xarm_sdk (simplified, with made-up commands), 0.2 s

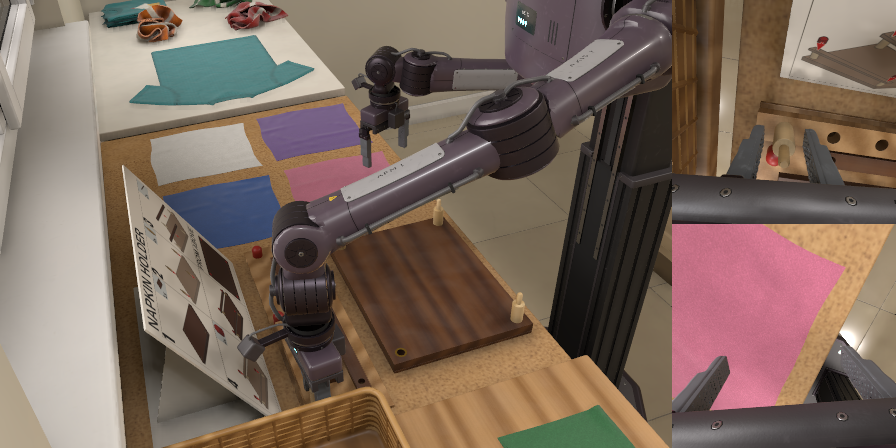R 270 -338 61, 0 0 -100, -90 -43 0, 110. L 624 267 47, 0 0 -100, 9 -100 0, 38. Base. Camera 763 900 814, -23 -78 -58, -95 32 -5
right.set_servo_cartesian([270.5, -338.0, 61.4, 179.8, 0.0, -64.7])
right.set_gripper_position(850)
left.set_servo_cartesian([623.6, 267.1, 46.5, 179.8, 0.0, 5.1])
left.set_gripper_position(293)
base.move(0.0, 0.0, 0.0)

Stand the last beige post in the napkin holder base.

right.set_servo_cartesian([270.4, -337.9, 61.3, 179.8, 0.1, -64.7])
left.set_servo_cartesian([624.7, 266.7, 37.6, 179.8, 0.1, 5.1])
left.set_gripper_position(282)
base.move(0.1, 0.0, 0.0)
